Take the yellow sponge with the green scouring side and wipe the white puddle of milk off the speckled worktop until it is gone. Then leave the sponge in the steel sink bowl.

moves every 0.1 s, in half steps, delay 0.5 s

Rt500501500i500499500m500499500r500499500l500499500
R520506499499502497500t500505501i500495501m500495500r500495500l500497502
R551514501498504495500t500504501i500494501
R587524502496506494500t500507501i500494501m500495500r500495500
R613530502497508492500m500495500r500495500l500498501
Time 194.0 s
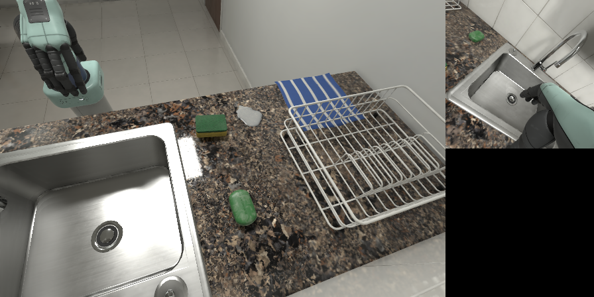C558 R423579348500600500530500404096t515488623i521606624m504606625r487607622l472604602e370526460

R629536502495508491500t500506501m500499500l500497502
R637538501496508490500t500512501i500494501m500497500r500498500
R639540502496508490500t500504500i500498500m500499500
R639540502496508490500t500507501i500496501m500497500
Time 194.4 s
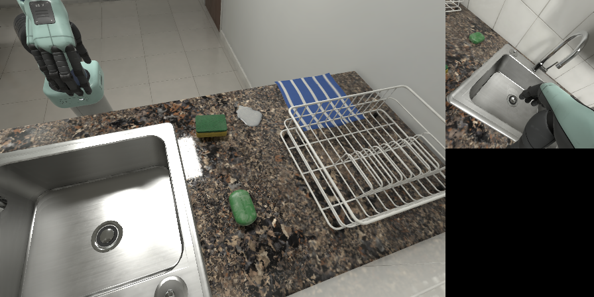C558 R427580348502600499529499404094t515492624i521600625m504602625r488602622l472602604e371526460

R639540503496508490500t500493499i500503499m500499500
R639540503496508490500
R639540503496508490500
R637542501496508490500
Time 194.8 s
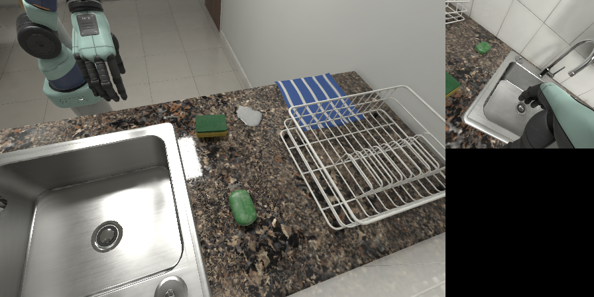C558 R449585349506600496524495403078t515503625i521594626m504598625r488598622l472598606e387534459

R635546502496508490500
R630556502496508490500
R615562503496508490500
R594566503496508490500
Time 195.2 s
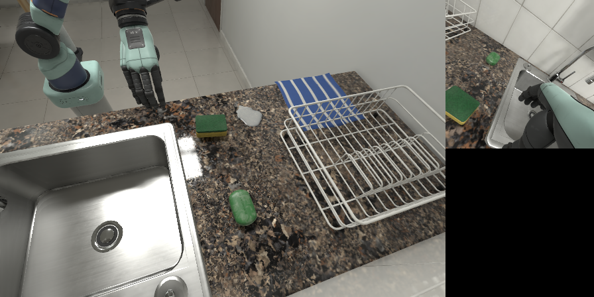C558 R468590349510599494520492402084t515498625i521597625m504597625r488598622l472597606e398541458

R564554502495506491500
R536536501
hold
hold
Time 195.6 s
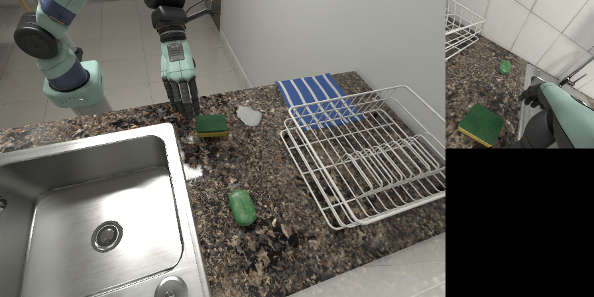C558 R488598349515599491515489402085t515497624i521597625m504597625r488598622l472597606e411553455

hold
hold
R503528499t500501500i500499500r500497500l500499501
R503554497t500506501i500496501m500498500
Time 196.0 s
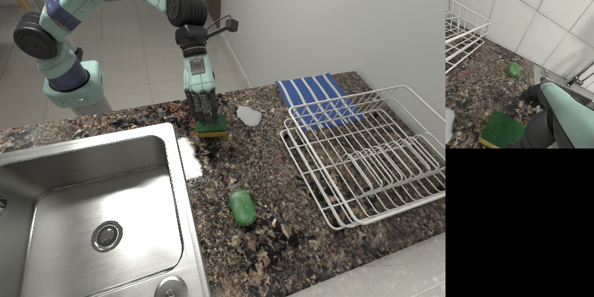C558 R499605350519598489511486402085t515497624i521597625m504597625r488598622l472597606e418563453

R503578497t500503500i500497500m500497500
R503582499t500505501i500497501m500498500
R502574501500502500500t500498500i500501500
R500560500t500504500i500498500m500498500r500494500l500495502
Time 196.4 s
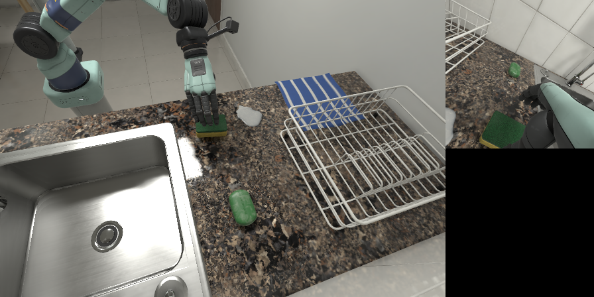C558 R499606350519598488511486402085t515497624i521597625m504597625r488598622l472597606e419564453

R500540500t500502499m500495500r500495500l500499500
R500524500t500509499i500490499m500488500r500488500l500489502
Rt500510500i500490500m500488500r500488500
Rt500511500i500489500m500489500l500491501
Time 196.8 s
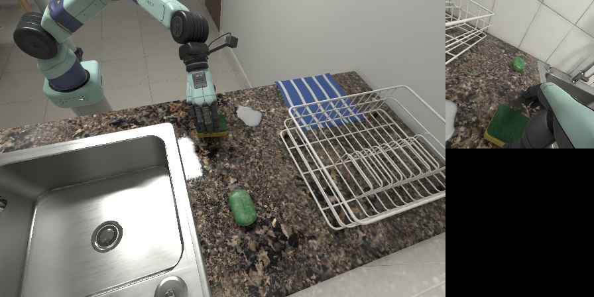C558 R499618349519598488511486402078t515501625i521594626m504595625r488595622l472596607e421568454

Rt500504500i500499500m500499500r500496500
Rt500510500i500497500m500499500r500497500l500497500
Rt500515498i500494499m500497499r500497500l500497500
Rt500516498
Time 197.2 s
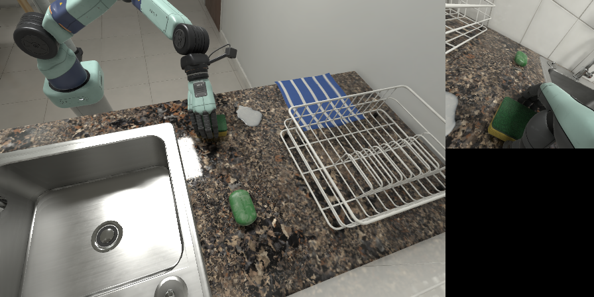C558 R500623349519598488511486402063t515507624i521586625m504585625r488584622l472586609e422571455

Rt500514498i500492499m500495499r500496500l501497500
Rt500513499i500492500m500494500r500494500l501495500
Rt500511499
Rt499509499m500495500r500494500l500496500
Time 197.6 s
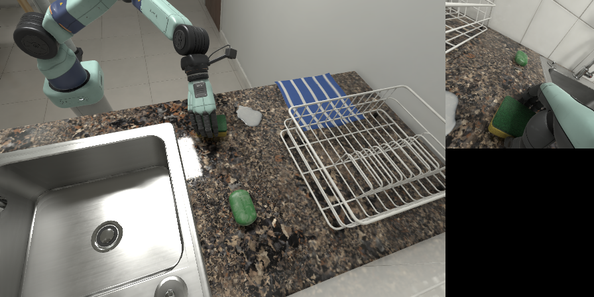C558 R499623349519598488511486402056t516512625i521583625m504583625r488581622l472582609e422571455

Rt499506499m500496500r500494500l500496500
R508486507500498500500t499504500i500497500
R520462519500496500500t499503500l500497500
R544452541500492500500t499503500i500498500
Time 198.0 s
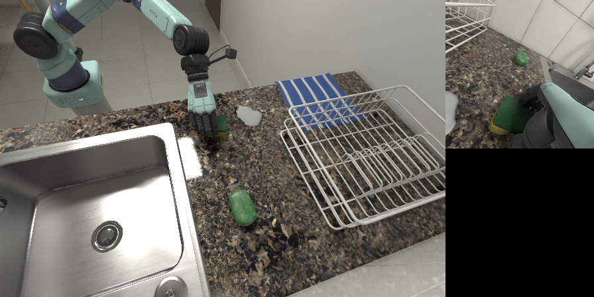C558 R499623349519598488511486402044t516519624i521578625m504579625r487578622l473578609e422571455

R566454561500490500500r500497499
R587472580500488500500t499504499i500498500
R596484590500486500500m500499500
R600496594500484500500i500499500
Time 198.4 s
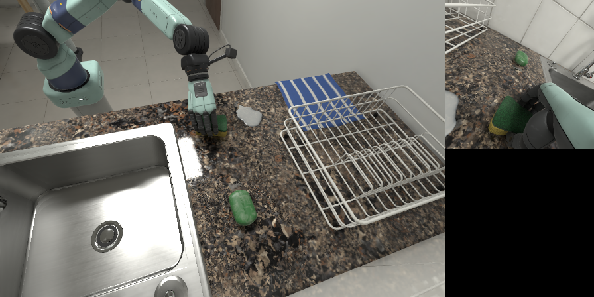C558 R500622350519598488511486402044t516518625i521577626m504576625r487574622l472575609e422571455

R600502594500484500500t499505500
R595512587500484500500
R583520578501486498500
R561520559501488498500
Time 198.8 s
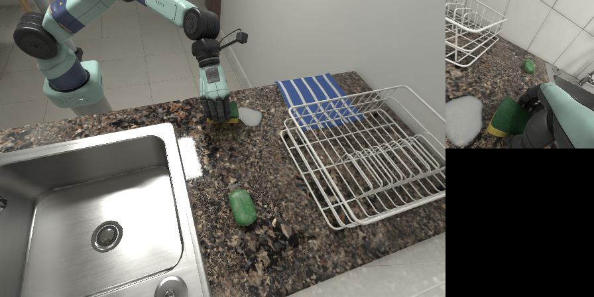C558 R510616359519598489516486402047t516514625i521577626m504576625r487573622l472574609e422571456

R535514536
hold
R507502505
hold
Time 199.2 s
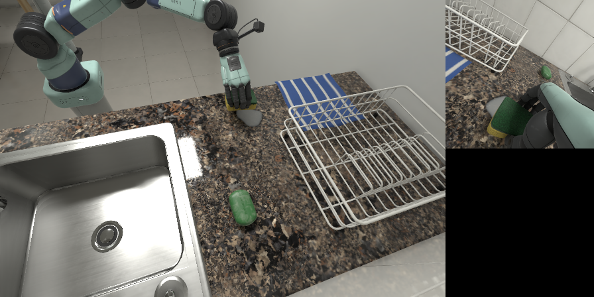C558 R525616373520598491524486404049t516513625i521578626m504576626r487573622l472574609e424576456

hold
R500504500
R500520500
R500538496
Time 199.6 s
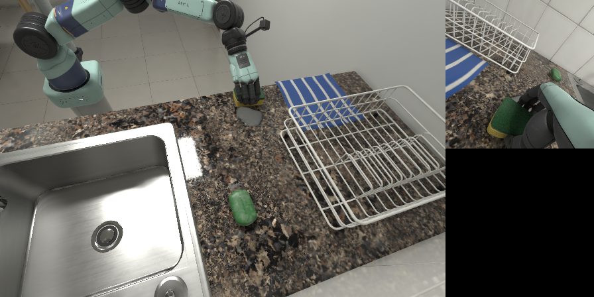C558 R530619379521597492528486405049t516513625i521578626m504576626r487573622l472574609e426579455

R506538481
R511528461
R517512440
R521508425
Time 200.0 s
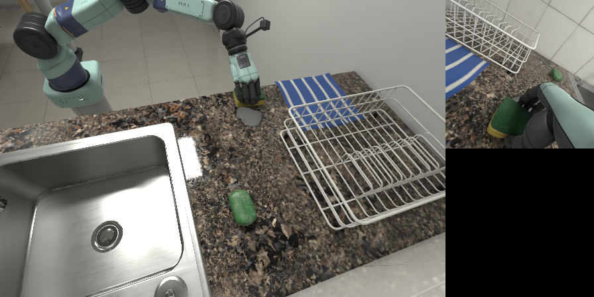C558 R531619379521597492528486405049t516513625i521578626m504576626r487573622l472574609e426579455

R522506416
R524506413
R521504416
R514506422
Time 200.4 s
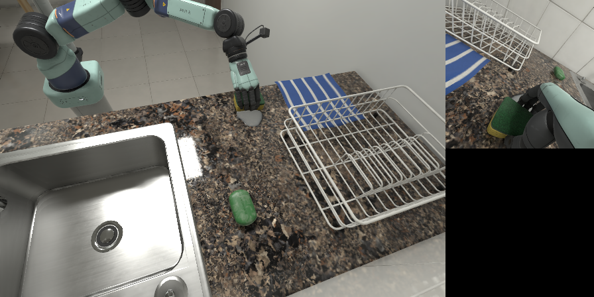C558 R532623376521597492528486405049t516513625i521578626m504576626r487572622l472574609e427582454

R498504439
R480504458
R470504488
R465504518e490468563
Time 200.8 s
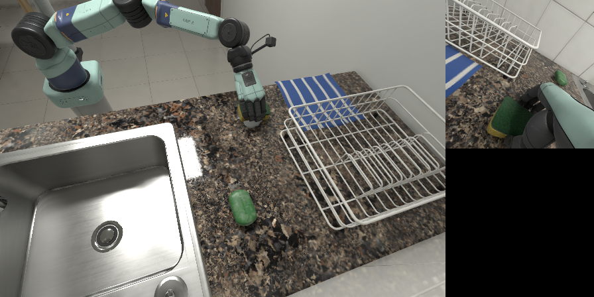C558 R535624364521597492528486405049t516512625i521578626m504576625r487572621l472574609e430585442

R468504548
R470504570
R472504581
R472504586
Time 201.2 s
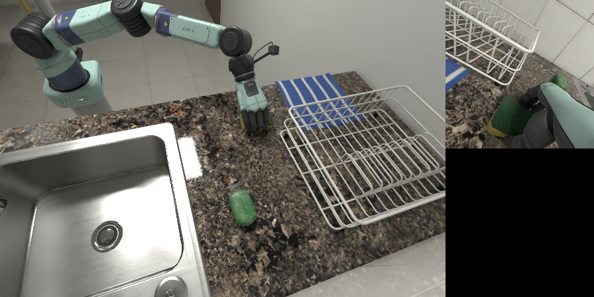C558 R535624355521597492528486405049t517512625i521578626m504576625r487572621l472574609e431587431

R475504585
R475500578
R478488560
R477472536
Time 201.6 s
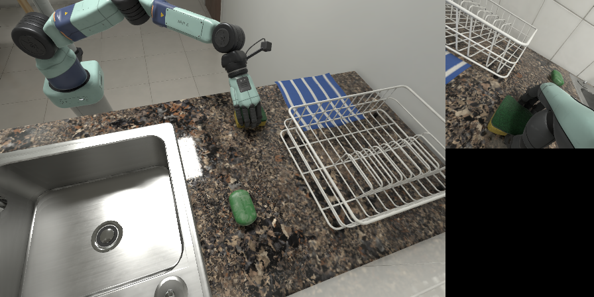C558 R530624361521597492528486405048t517514625i521578626m504576626r487573622l472574609e429582441

R477460510
R473452487
R468456468
R458462449
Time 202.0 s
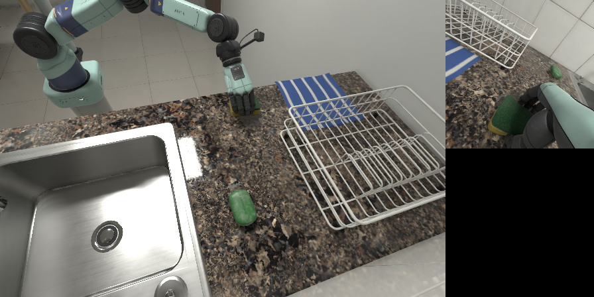C558 R526624373521597492528486405048t517514625i521578626m504576626r487573622l472574609e426579455

R443468426
R431472408
R428476400
R432478406
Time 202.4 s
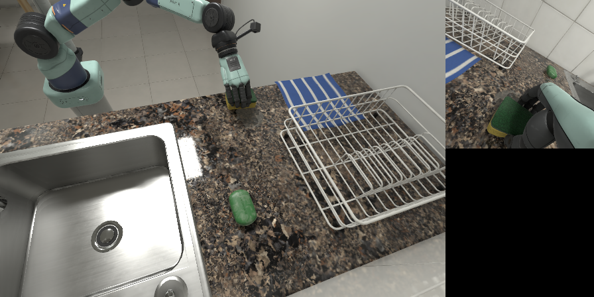C558 R523618375521597492528486405049t517513625i521578626m504576626r487573622l472574609e423575459

R451486433
R472492463
hold
hold
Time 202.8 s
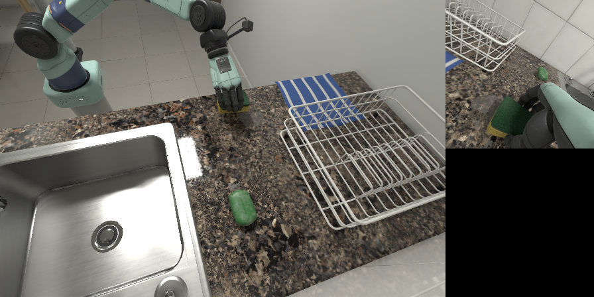C558 R515613364521597492528486405049t517513625i521578626m504576626r487573622l472574609e421569457

hold
hold
R477500471
R454500443e488472471
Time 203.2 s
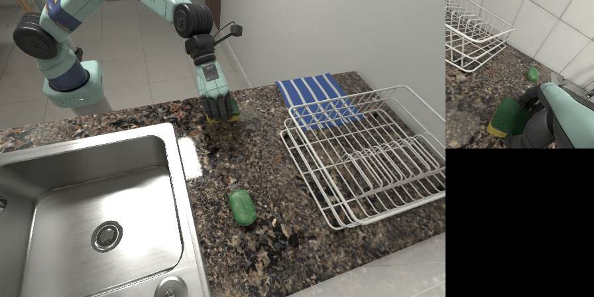C558 R507611354521597492528486405049t517513625i521578626m504576626r487573622l472574609e419564452

R430498410
R417500396
R409500387
R407500383
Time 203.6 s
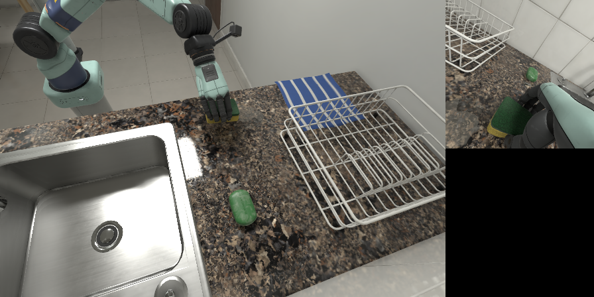C558 R507611354521597492528486405049t517513625i521578626m504576626r487573622l472574609e419564452

R405500381
R405500382
R405498381
R405500382
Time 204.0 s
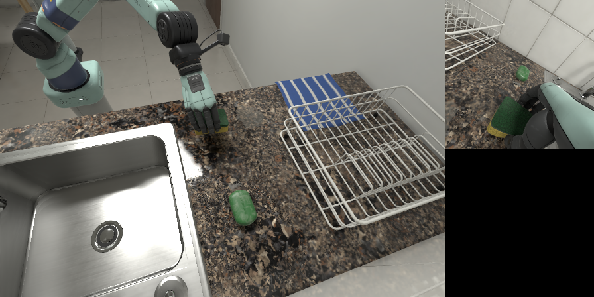C558 R497611341521597492528486405049t517513625i521578626m504576626r487573622l472574609e417559447

R405500381
R405500382
R405502381
R407508383e464488402
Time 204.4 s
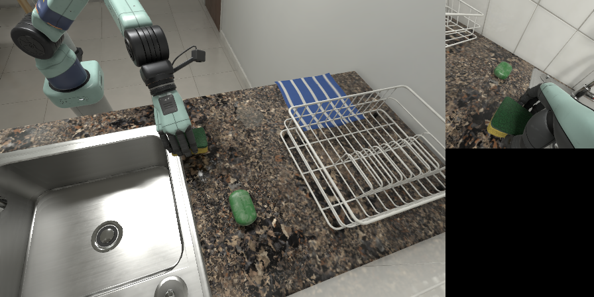C558 R483611323521597492528486405049t517513625i521578626m504576626r487573622l472574609e414553435

R411530387e473504405
R418552397e487520413
R434586418e510542431
R451614440e528560446
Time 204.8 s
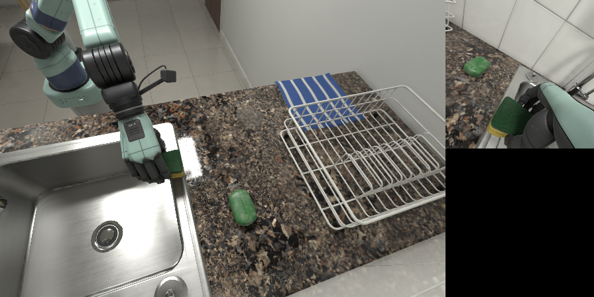C558 R469611305521597492528486405049t517513625i521578626m504576626r487573622l472574609e410549422

R471634465e540568464
R484644481e543572472
R494648493e545578479
R496650499e546584482
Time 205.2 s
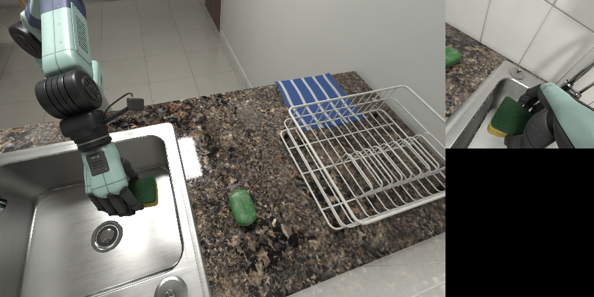C558 R456616288521598492528486405049t517513625i521578626m504576626r487573622l472574609e406549407

R497644501e542582482
R500632500
R500610500
R498586499
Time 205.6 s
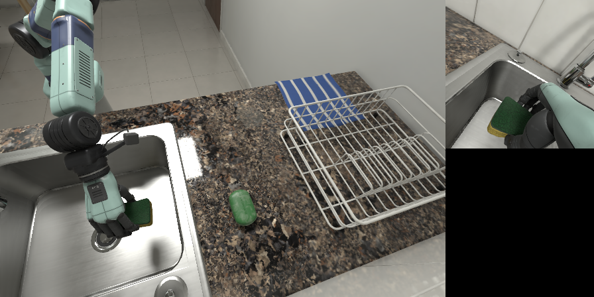C558 R451635281521597492528486405049t517513625i521578626m504576626r487573622l472574609e410558400

R498554499
hold
hold
hold
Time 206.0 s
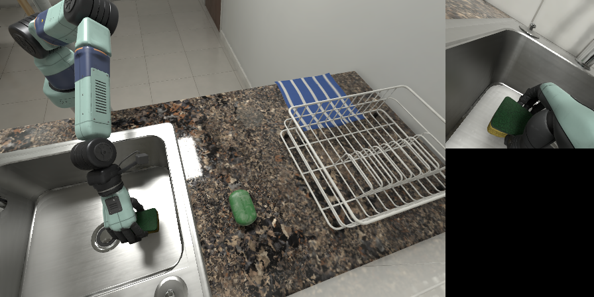C558 R451657281521597492528486405049t517513625i521578626m504576626r487573622l472574609e417570397

hold
Rt498505499
Rt498502500i500501500m500502500r500502500l500503501
Rt498497500i500506500m500507500r500510500l500511501
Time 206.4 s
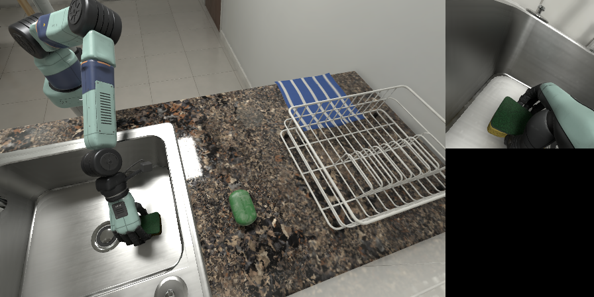C558 R451665281521597492528486405049t517513625i521578626m504576626r487573622l472574609e418575395

Rt498494500i500509500m500510500r501514500l501513501
Rt499494499i500508499m500509499r501513500
Rt499495499m500506499r501509500
R500494500t499494500i500506500m500507500r500507500l500507498
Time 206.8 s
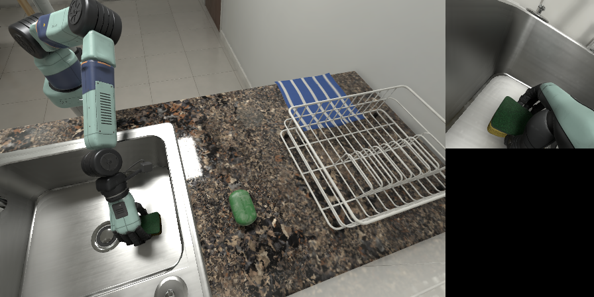C558 R451666281521597492528486405049t517513625i521578626m504576626r487573622l472574609e418576395

R500470500t500492500i500508500m500508500r500508500l499509497
R502436501
R502398501
R499370502l500502499
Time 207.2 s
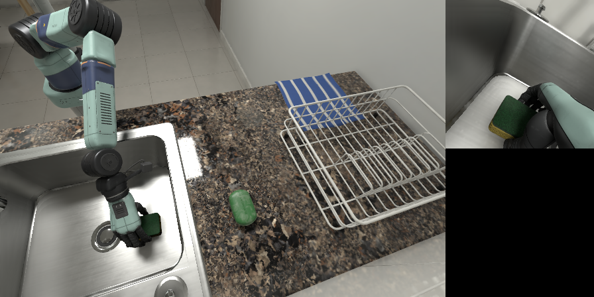C558 R451666281521597492528486405065t515507625i521587625m504587625r488587622l473587610e418576395

R499354504
R497346507
R496344511
R494348515
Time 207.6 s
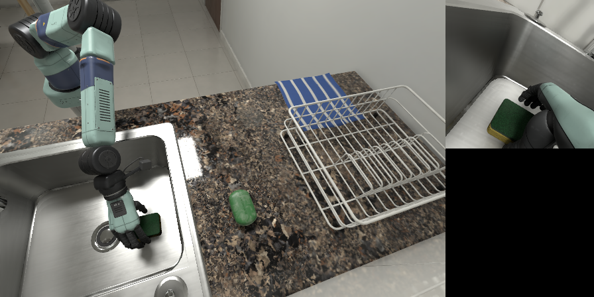C558 R451659281521597492528486405081t515499624i521595625m504595625r488596622l472596607e418573397

R493362517
R495382517
R496420511
R497456507
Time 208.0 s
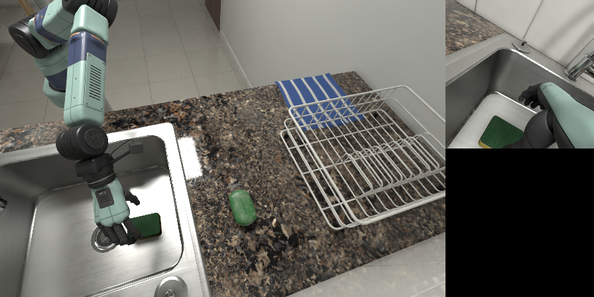C558 R451636282521597492528486405082t515498624i521595625m504595625r488596622l472597606e416565403

hold
hold
hold
hold
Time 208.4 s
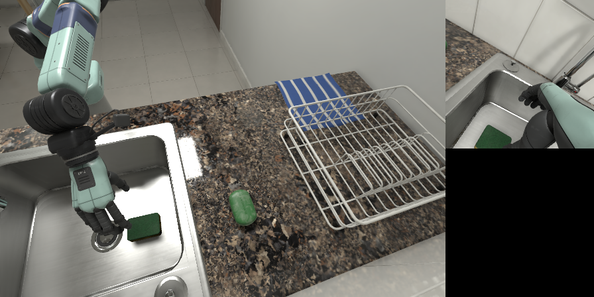C558 R450618284521597492528486405082t515498624i521595625m504595625r488596622l472597606e414560407

hold
hold
hold
hold
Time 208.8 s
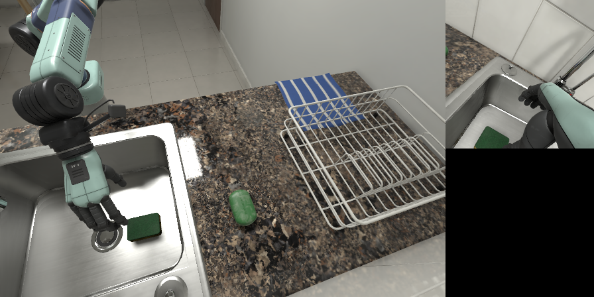C558 R450615285521597492528486405082t515498624i521595625m504595625r488596622l472597606e413558408

hold
hold
hold
hold
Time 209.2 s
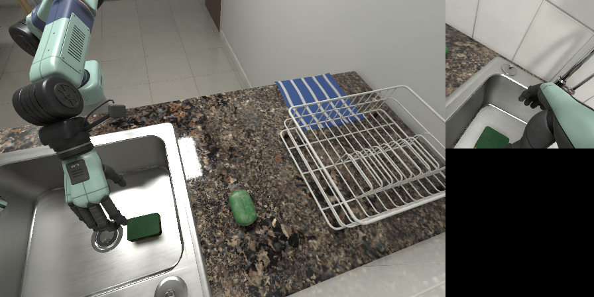C558 R450615285521597492528486405082t515498624i521595625m504595625r488596622l472597606e413558408

hold
hold
hold
hold
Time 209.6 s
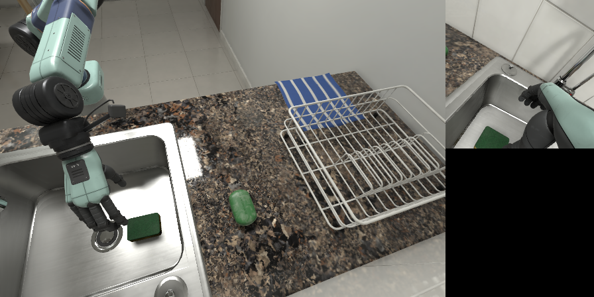C558 R450615285521597492528486405082t515498624i521595625m504595625r488596622l472597606e413558408

hold
hold
hold
hold
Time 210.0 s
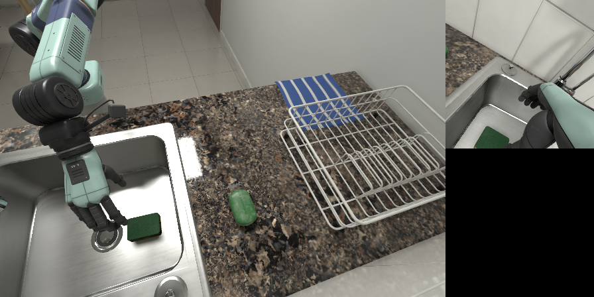C558 R450615285521597492528486405082t515498624i521595625m504595625r488596622l472597606e413558408

done
